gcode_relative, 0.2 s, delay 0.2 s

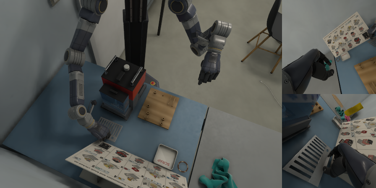R 598 -221 22, 11 -5 -99, 44 90 0, 22, tips 15 21 124, 15 71 125, 6 44 68, -10 40 60, -21 40 54. L 458 272 345, 25 -10 -96, -91 33 -26, 6, tips 15 -32 124, 16 -62 126, 7 -44 74, -10 -40 66, -21 -39 59. Base. Camera 908 -66 1068, -48 7 -88, 7 100 4

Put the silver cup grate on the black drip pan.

T1 G91 G1 X-5.6 Y-11.1 Z1.0 A0.0 B0.0 C0.0 S6.3
T1 M100 (middle) 0.0 0.0 -0.9
T1 M100 (little) -0.1 0.2 -0.9
T2 G91 G1 X0.0 Y0.0 Z0.0 A0.0 B0.0 C0.0 S6.1
